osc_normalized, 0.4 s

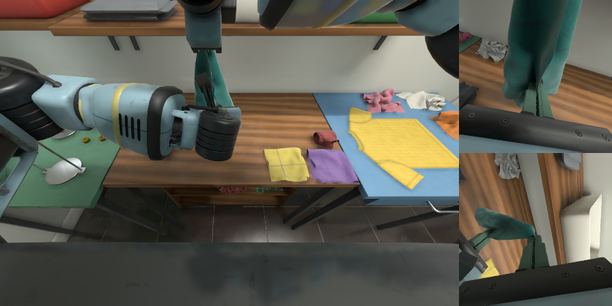R 568 37 1161, 77 0 -64, 64 0 77, 2. L 558 40 981, 88 9 -46, 10 -99 0, 2. Base. Head 0 54. Camera 196 0 1275, 58 0 -81, 0 -100 0

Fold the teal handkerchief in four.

[0.000, 0.000, 0.000, 0.000, 0.000, 0.000, 1.00, 0.000, 0.000, 0.000, 0.000, 0.000, 0.000, 1.00, 0.000, 0.000, 0.000, 0.000, 0.000]
